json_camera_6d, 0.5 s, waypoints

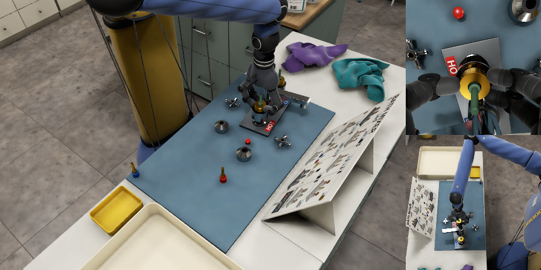R 193 -93 1134, 7 67 74, -67 -52 53, 30, tips 0 -27 158, 15 25 159, -15 25 159. Camera 885, -7 -67 -74
{"arm": {"position": [0.193, -0.093, 1.134], "rotation": [-0.743, 0.533, -0.405, -0.665, -0.522, 0.534], "gripper": 0.030, "thumb": [0.000, -0.027, 0.158], "index": [0.015, 0.025, 0.159], "middle": [-0.015, 0.025, 0.159]}}

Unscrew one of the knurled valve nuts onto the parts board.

{"arm": {"position": [0.192, -0.095, 1.135], "rotation": [0.116, 0.733, -0.670, -0.991, 0.135, -0.024], "gripper": 0.015, "thumb": [0.000, -0.019, 0.155], "index": [0.015, 0.021, 0.158], "middle": [-0.015, 0.020, 0.157]}}
